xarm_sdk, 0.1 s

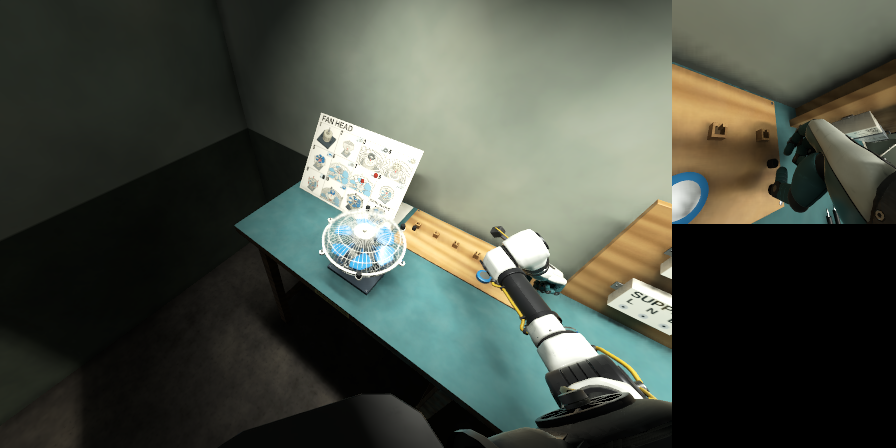R 310 -650 24, -22 0 -98, 1 -100 0, 9, tips 17 30 106, 17 64 108, 6 43 74, -10 40 66, -21 39 59. Base. Head -15 46. Camera 69 -27 708, 67 -18 -72, -26 -97 0
arm.set_servo_cartesian([310.2, -650.5, 24.0, 179.9, 12.4, 0.3])
arm.set_gripper_position(80)
arm.move_thumb(17.1, 29.8, 106.4)
arm.move_index(17.5, 64.3, 108.2)
arm.move_middle(6.4, 43.3, 74.0)
arm.move_ring(-9.7, 39.9, 66.2)
arm.move_little(-21.0, 39.1, 59.2)
base.move(0.0, 0.0, 0.0)
head.move(-15.0, 45.9)

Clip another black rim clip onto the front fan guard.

arm.set_servo_cartesian([311.1, -649.5, 12.6, 180.0, 12.4, -0.1])
arm.set_gripper_position(83)
arm.move_thumb(17.1, 29.2, 106.0)
arm.move_index(17.8, 64.1, 108.1)
arm.move_middle(6.3, 43.2, 74.1)
arm.move_ring(-9.7, 39.9, 65.9)
arm.move_little(-21.2, 39.1, 59.2)
base.move(-0.1, -0.1, 0.0)
head.move(-14.9, 46.0)
